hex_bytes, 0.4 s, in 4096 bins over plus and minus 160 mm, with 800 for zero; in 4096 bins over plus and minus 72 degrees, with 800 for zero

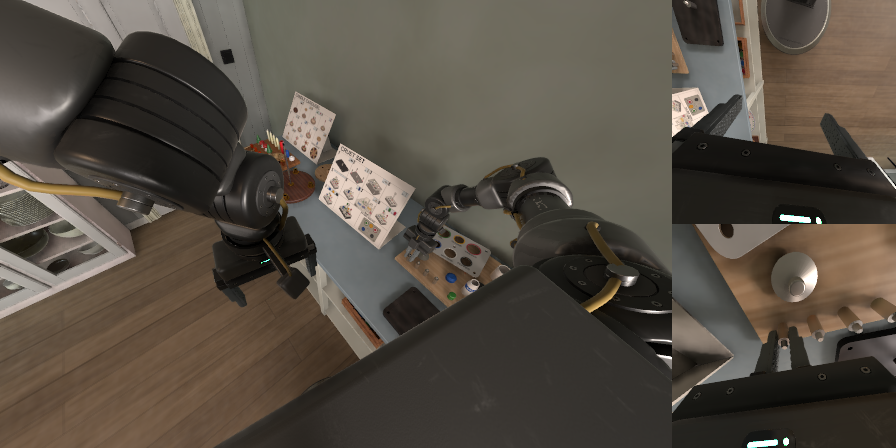R 293 773 486, -19 97 -13, 58 0 -81, 15. L -98 353 171, 0 100 0, -89 0 -45, 110. Base. Camera 814, 0 76 65, 100 0 0

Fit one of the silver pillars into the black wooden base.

7F28097D2800800800FFF800800800800800800000800800800
